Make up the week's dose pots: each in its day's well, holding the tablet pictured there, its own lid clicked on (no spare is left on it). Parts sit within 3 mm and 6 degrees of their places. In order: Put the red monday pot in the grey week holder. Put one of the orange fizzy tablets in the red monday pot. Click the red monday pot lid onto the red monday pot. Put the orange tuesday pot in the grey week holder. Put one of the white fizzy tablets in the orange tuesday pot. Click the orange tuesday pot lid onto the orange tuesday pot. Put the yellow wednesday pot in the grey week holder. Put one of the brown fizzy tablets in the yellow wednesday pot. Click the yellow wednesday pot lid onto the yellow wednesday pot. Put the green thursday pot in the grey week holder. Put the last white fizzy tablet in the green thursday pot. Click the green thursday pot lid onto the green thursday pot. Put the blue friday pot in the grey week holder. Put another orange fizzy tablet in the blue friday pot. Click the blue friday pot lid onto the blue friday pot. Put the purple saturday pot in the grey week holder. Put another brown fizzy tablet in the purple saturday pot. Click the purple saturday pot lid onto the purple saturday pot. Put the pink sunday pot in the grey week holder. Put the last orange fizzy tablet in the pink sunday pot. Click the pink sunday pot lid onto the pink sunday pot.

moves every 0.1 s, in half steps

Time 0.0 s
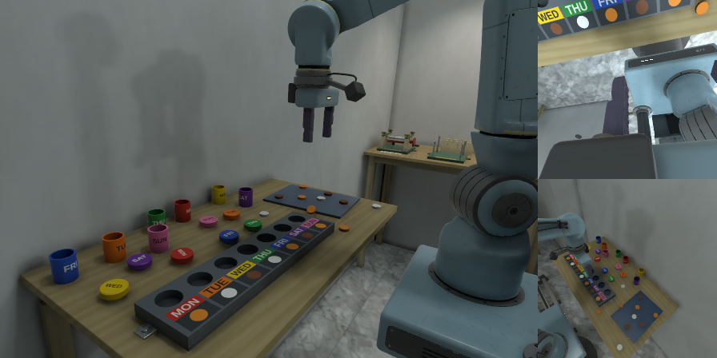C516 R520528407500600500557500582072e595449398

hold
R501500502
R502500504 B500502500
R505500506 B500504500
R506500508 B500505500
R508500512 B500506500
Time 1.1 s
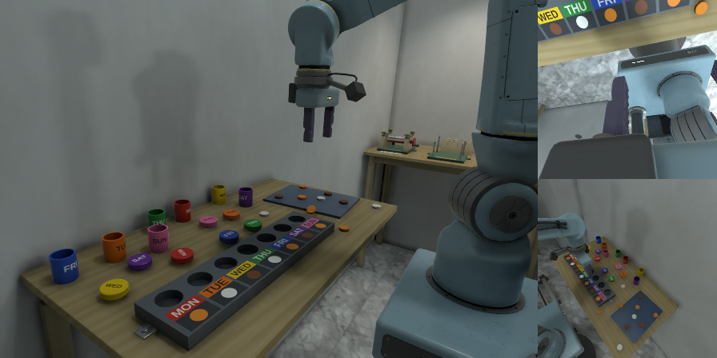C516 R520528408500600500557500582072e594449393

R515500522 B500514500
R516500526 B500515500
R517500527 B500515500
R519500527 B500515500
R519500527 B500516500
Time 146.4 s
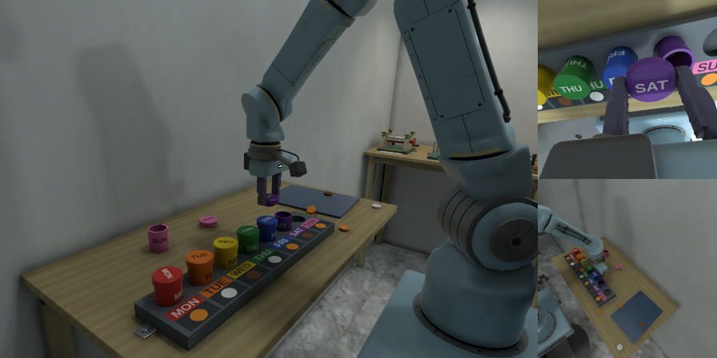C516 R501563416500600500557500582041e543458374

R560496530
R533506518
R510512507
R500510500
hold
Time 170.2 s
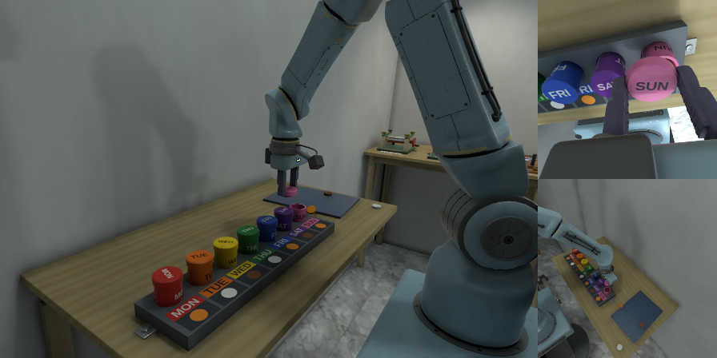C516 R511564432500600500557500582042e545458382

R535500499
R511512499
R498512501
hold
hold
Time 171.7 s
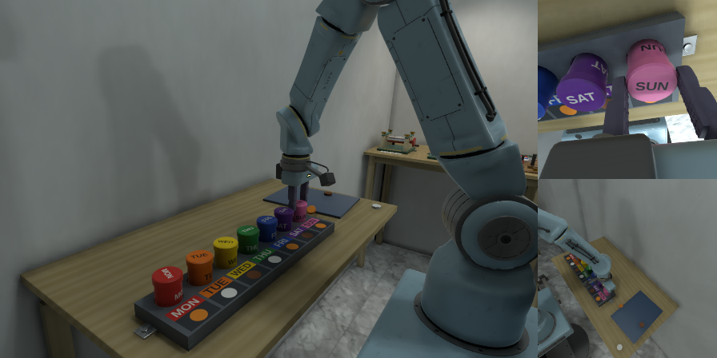C516 R516573432500600501557499582042e541460385

R502484499
R502482499
hold
hold
hold
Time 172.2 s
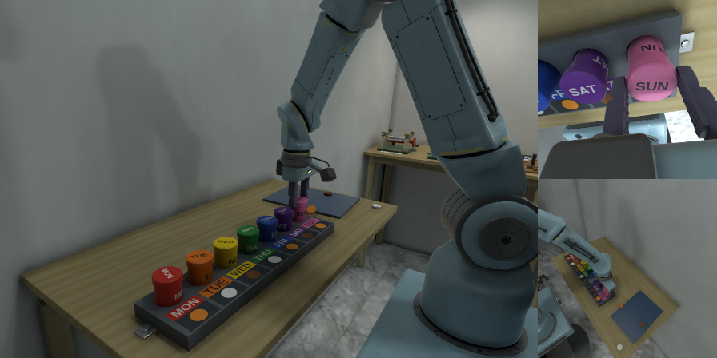C516 R516570432500600500557500582042e543459384

R498504496
R497510495
R498510496
R499508498500500500510
R499506498498500501507
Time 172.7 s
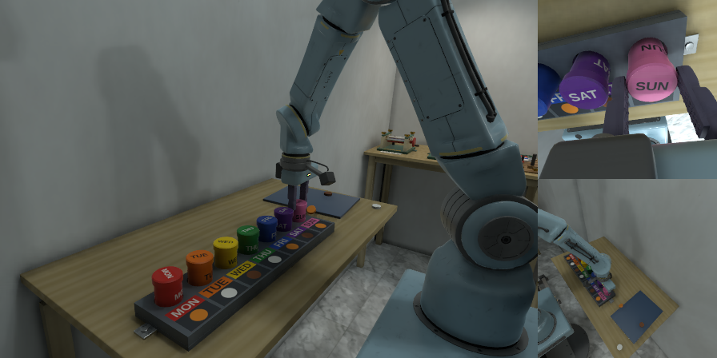C516 R516572431500600501557500582045e541460384

hold
hold
R500498500
R500494500
R499486498
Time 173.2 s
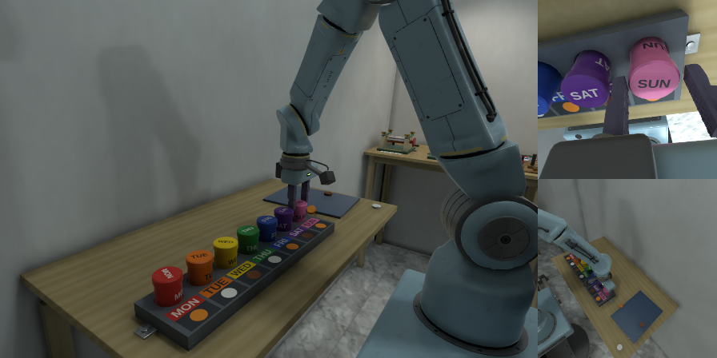C516 R516572431500600500557500582049e542460384

R499470498
R499454498
R503436497
R508426494500500500523
R516424488
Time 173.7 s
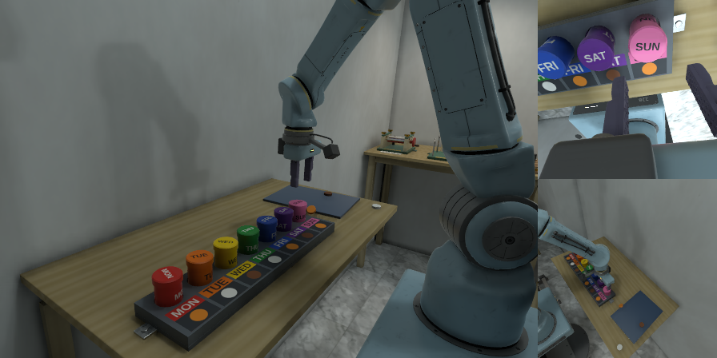C516 R517556430500600500557500582056e553455379

R524428485
R526440484
R520454486
R509474491
hold
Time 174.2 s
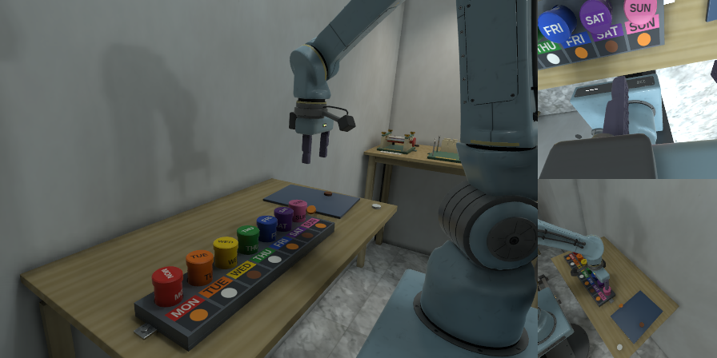C516 R522543426500600500557500582072e569450376

hold
hold
hold
hold
hold
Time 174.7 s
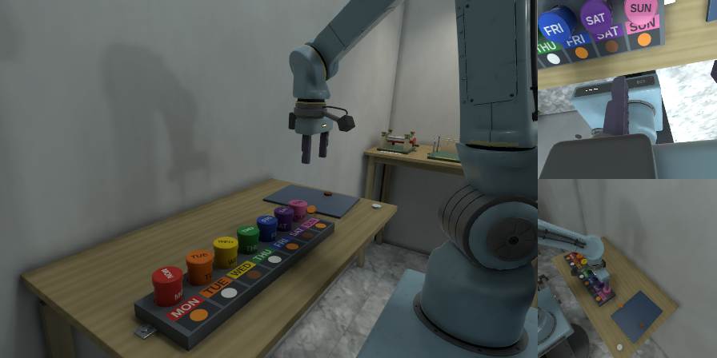C516 R522544426500600500557500582072e569450376

hold
hold
hold
hold
hold
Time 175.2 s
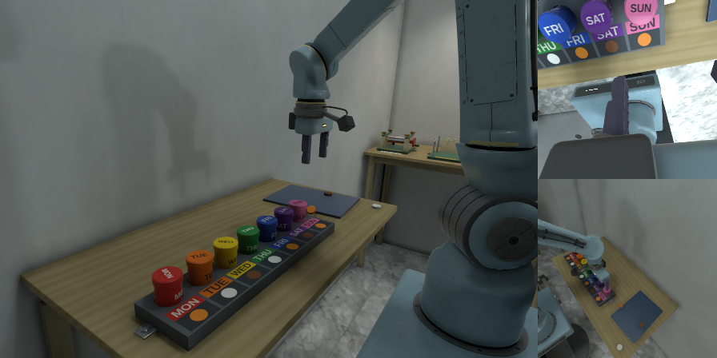C516 R522544426500600500557500582072e569450376

done
